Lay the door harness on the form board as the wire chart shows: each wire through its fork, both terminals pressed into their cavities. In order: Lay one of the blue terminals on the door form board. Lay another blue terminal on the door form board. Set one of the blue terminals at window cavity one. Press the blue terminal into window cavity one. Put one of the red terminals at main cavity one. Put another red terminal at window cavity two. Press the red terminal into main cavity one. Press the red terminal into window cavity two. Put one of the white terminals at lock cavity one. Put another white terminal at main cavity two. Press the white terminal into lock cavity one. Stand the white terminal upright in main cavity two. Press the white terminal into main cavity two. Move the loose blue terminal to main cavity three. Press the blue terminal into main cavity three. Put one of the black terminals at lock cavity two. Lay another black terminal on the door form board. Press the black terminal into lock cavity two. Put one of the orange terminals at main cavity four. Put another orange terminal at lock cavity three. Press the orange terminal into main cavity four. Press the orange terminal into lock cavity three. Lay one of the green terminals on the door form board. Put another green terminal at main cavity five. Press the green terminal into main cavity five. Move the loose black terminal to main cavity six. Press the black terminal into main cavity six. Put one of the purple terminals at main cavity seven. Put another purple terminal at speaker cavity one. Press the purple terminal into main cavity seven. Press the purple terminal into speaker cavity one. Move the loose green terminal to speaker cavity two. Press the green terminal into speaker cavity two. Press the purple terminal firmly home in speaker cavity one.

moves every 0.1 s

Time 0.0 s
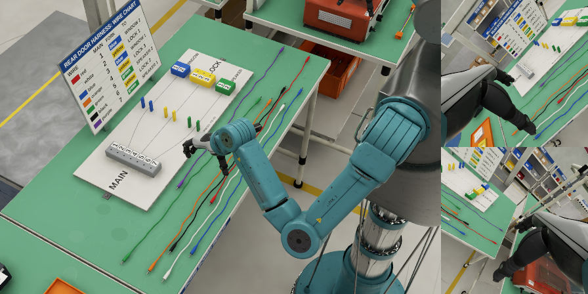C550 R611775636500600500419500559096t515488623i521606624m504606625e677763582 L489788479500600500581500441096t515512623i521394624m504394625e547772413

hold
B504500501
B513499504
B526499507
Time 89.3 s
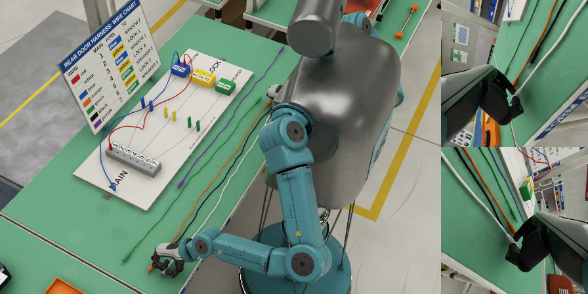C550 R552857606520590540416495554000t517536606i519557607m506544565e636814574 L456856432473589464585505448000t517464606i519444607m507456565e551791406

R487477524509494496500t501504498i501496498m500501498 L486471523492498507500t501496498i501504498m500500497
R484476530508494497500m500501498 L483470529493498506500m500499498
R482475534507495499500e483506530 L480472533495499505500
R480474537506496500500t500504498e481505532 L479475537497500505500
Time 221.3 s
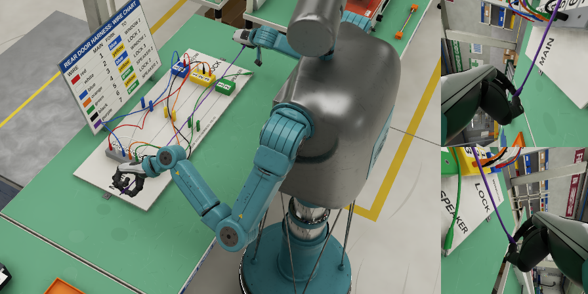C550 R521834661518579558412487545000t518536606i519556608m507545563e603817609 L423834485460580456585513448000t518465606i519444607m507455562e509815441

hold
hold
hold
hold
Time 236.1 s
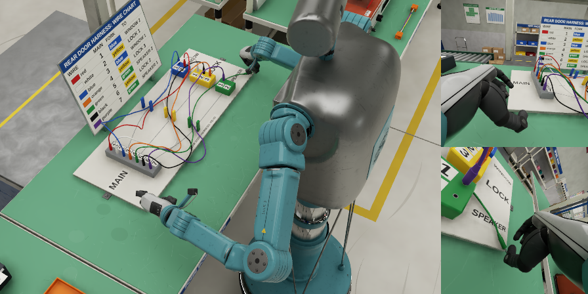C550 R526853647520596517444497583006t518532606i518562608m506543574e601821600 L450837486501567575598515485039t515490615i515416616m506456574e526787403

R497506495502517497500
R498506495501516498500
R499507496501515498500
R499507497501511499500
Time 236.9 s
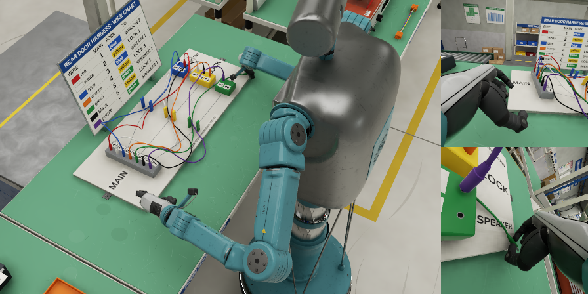C550 R525858645528595513469496595000t518535606i519558608m506544574e589823593 L450837486501567575598515485039t515490615i515416616m506456574e526787403

Ri500495500
Rt500499499i500498499
Rt501503497i501495497m500500498
Rt501508495i502492495m500500497
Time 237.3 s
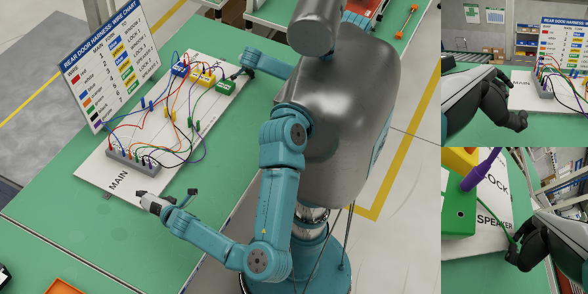C550 R526858645528595513469496595000t518535606i519556607m506544573e589823593 L450837486501567575598515485039t515490615i515416616m506456574e526787403

Rt501509495i502492495m500500497
Rt500509496i501492496m500500497
R499499500t500504499i500496498m500500497
R497494500500498499500m500500497
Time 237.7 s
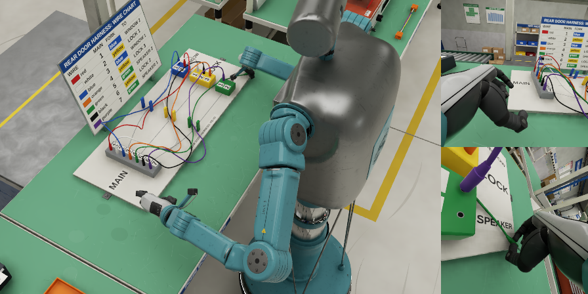C550 R525858644528595513468496595000t517536606i519556608m506544569e589823593 L450837486501567575598515485039t515490615i515416616m506456574e526787403

R495489499501495499500m500500497e500498508
R494487500501491500500m500500497
R493488500501487501500
R493489501500484502500m500500497
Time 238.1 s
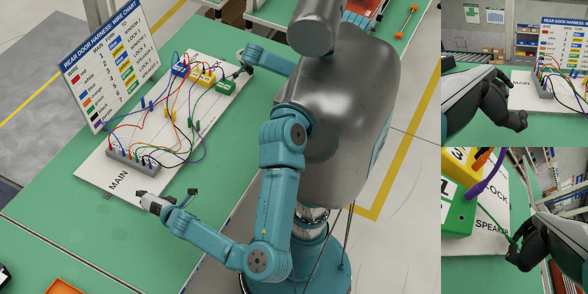C550 R523853645525595519454494589000t518536606i519556608m506544566e591823596 L450837486501567575598515485039t515490615i515416616m506456574e526787403

R493491501500483504500
R493491502500482504500
R493491502500481504500m500501498
R493491501500481504500
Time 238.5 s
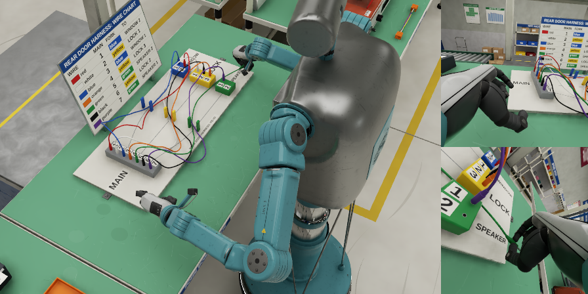C550 R519849645514596524433492574000t518536606i519556608m506544563e598821601 L450837486501567575598515485039t515490615i515416616m506456574e526787403

R493491501500482505500
R492490501499483506500
R491489501498485507500
R488486501496489509500
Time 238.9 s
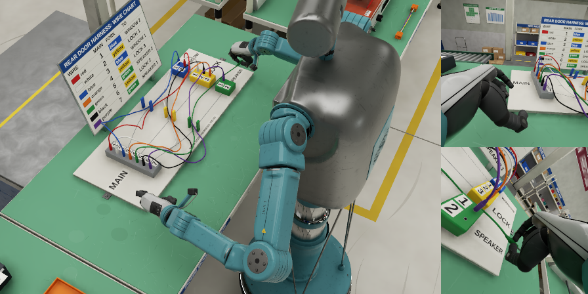C550 R515845646500597524419486557000t518536606i519556608m506545562e604818606 L450837486501567575598515485039t515490615i515416616m506456574e526787403

R486484500495493510500
R484483498493497513500
R484483497491500514500
R486484495489502515500
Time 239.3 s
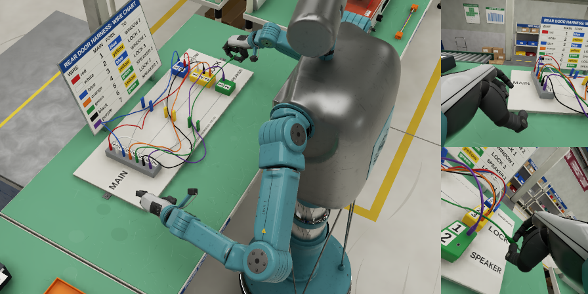C550 R508837644481597513420477556000t518536606i519556608m506545562e604817608 L450837486501567575598515485039t515490615i515416616m506456574e526787403

R489485493489503515500
R493488491489503515500
R497490489488504515500
R500493487487504514500
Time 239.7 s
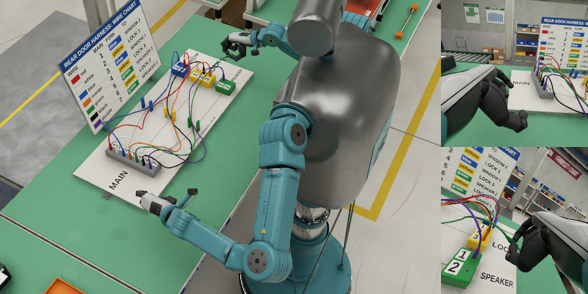C550 R504832640461592498429471564000t518536606i519556608m506545562e605819603 L450837486501567575598515485039t515490615i515416616m506456574e526787403

R502495487487505514500
R503498487487505514500
R503501487487505513500
R503504487487505512500
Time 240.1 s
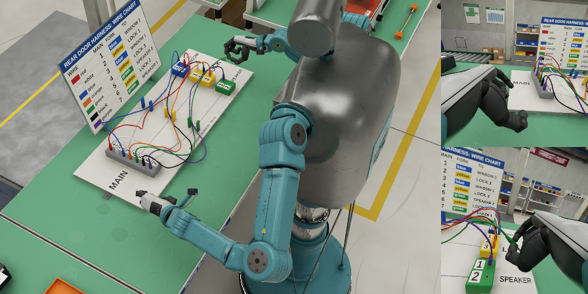C550 R505831634444581484439472575000t518536606i519556608m506545562e609822594 L450837486501567575598515485039t515490615i515416616m506456574e526787403

R503507487486504512500
R503510487486504512500
R503512487485504512500
R501513488485504511500
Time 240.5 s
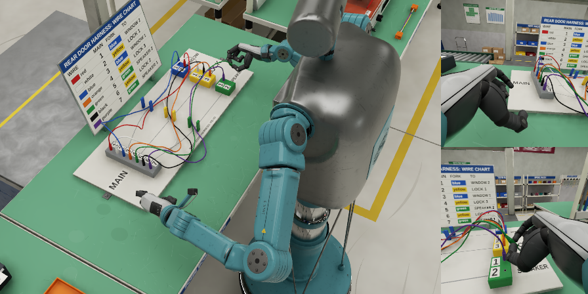C550 R506835628430566472448480583000t518536606i519556608m506545562e613823585 L450837486501567575598515485039t515490615i515416616m506456574e526787403

R499514490485503510500
R498517491484502510500
R496518492483501510500
R495519492483500510500
